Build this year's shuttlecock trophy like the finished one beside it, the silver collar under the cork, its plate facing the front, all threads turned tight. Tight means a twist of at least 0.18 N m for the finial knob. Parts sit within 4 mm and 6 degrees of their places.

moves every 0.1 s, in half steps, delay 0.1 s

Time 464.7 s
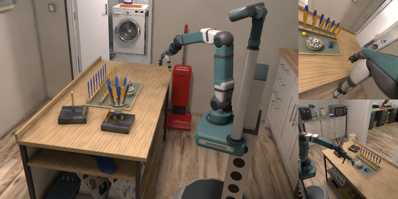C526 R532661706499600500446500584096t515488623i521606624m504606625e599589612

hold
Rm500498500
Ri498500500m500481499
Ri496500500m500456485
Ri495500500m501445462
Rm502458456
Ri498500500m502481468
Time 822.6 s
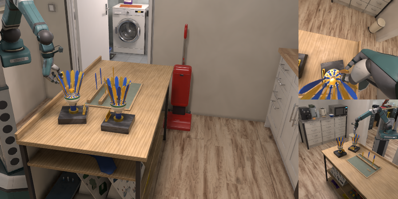C526 R383650612545580539447560440008t515530625i515562626m507543570e319550669

R499496499m500500502
R496482496500502500500m500500502
R492466491m499500502
R494458500499494499500
R500458514494486497500t500498500i500502500
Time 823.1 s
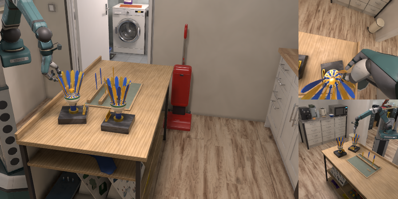C526 R382645611546580539446560440006t515532625i515562625m506543574e318549670

R511470534493476496500
R517480550492470494500i500501500
R520488558489466494500
R522490560489464494500
R521492563489464494500
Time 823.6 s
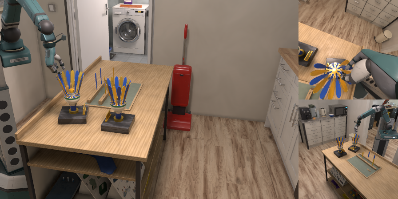C526 R385639622539581543467556424009t515530625i515563625m506544574e314542678

R523494564489464494500
R523496564489464494500
R523498564489464494500
R523502564489466494500
R523506564489466494500
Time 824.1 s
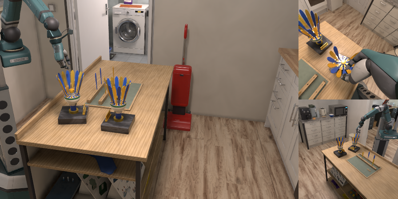C526 R390638639528584546497548413009t515530625i515563625m506544574e312538687

R523508564487464493500
R523512564487464493500
R523516564489466494500
R523518564489466494500
R524520566487464496500
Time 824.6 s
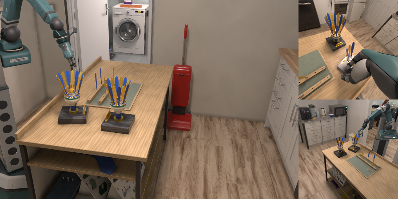C526 R396641655518588543528538412009t515530625i515563625m506544574e311536693

R524520566487464496500
R523522564489466494500
R523526564489466494500
R523526564487464496500
R524528566486464494500
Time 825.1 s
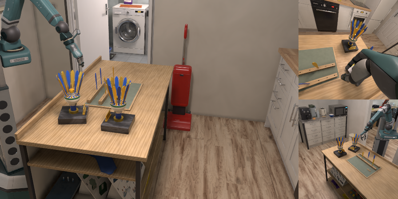C526 R401647671509592537557526422009t515530625i515563625m506544574e314536697

R524528566487466493500
R523530564489466494500
R523530564487466496500
R524530566486466494500
R523528567486466494500
